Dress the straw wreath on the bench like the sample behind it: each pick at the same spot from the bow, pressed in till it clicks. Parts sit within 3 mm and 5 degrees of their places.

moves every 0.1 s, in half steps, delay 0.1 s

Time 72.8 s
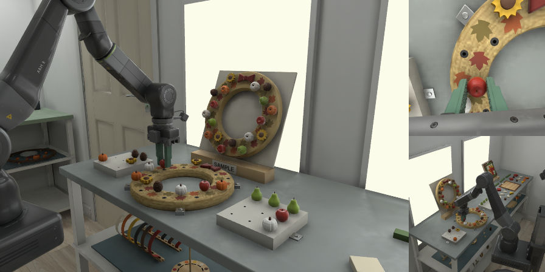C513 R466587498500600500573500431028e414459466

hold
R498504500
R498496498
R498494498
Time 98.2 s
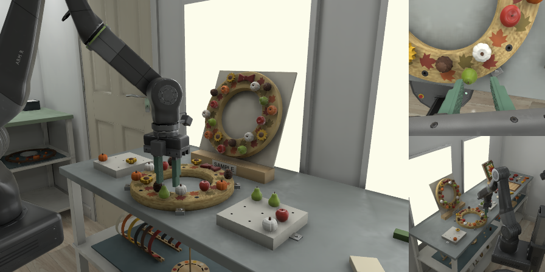C513 R477579439501600500588500452040e416450436

R578496449
R582498447498504500500
R582498447
R582498447500502498500
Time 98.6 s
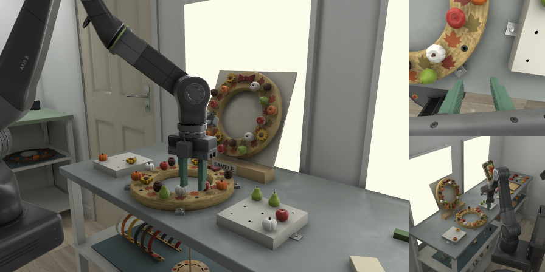C513 R495578428500600500586500449040e426454431

R582498447500504498500
R582500447
R582500447500502500500
R582498447500504500500
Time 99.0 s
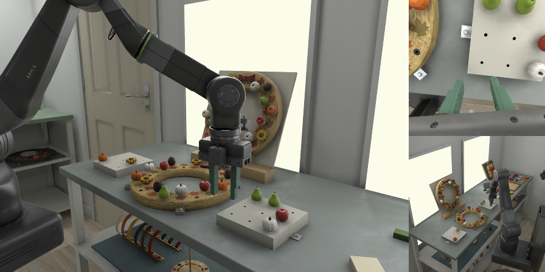C513 R513578416500600500585500448040e438462426

R578500447
R574504451500504498500
R561510460
R540518472
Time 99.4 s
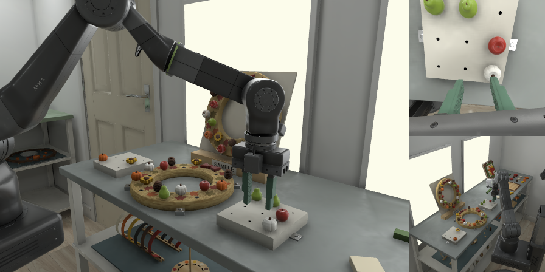C513 R530578405500600500584500445040e450473421

R521516486
hold
hold
R498498500
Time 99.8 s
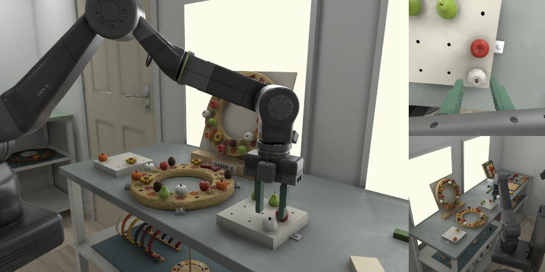C513 R535581402500600500584500445040e455478419

hold
hold
R496522498
R496544498
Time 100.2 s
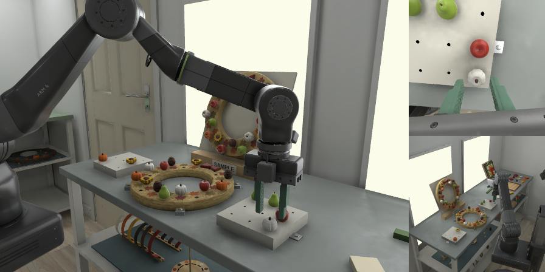C513 R535582402500600500584500445040e455478419

R498538500
R498518500
hold
hold
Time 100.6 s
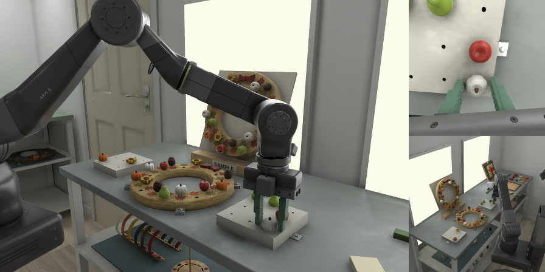C513 R535589402500600500584500445040e457481419

R498498500500500500478
hold
hold
hold
R498494500500500500490
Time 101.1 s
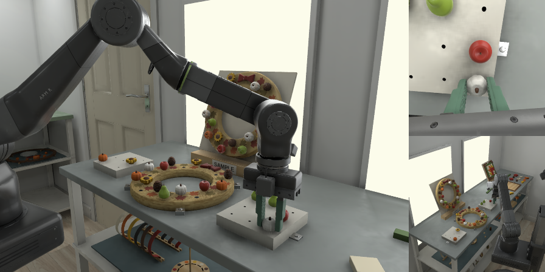C513 R535589402500600500584500445029e457481419

R498474500500500500490
R498450502
R493438515
R487438531
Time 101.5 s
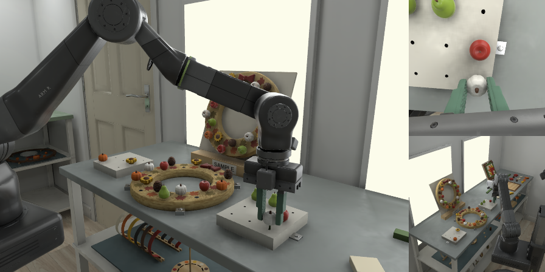C513 R535583402500600500584500445029e455479419

R477454560
R470476587
R467492601
R467496601
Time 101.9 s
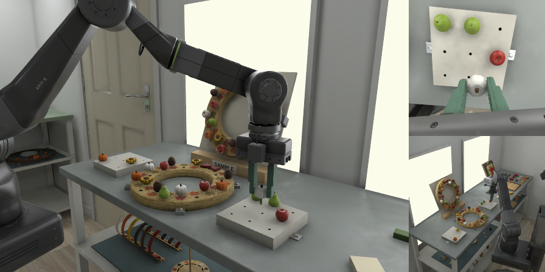C513 R530574415500600500584500445029e449472425

R467498599
R467498599
R467498601
R467498601
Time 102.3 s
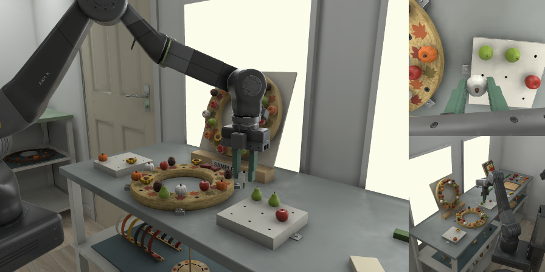C513 R524574437500600500584500445029e443468436

R467498599
R467498599
R467498599
R467500599
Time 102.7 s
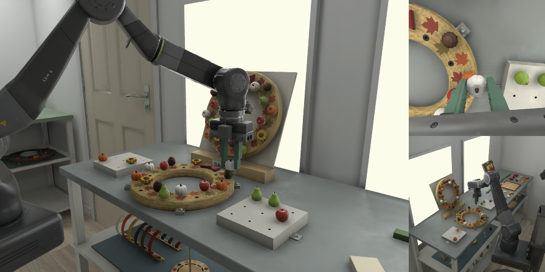C513 R517574460500600500584500445029e439467446

R466504595
R469510585
R479520560
R487528533
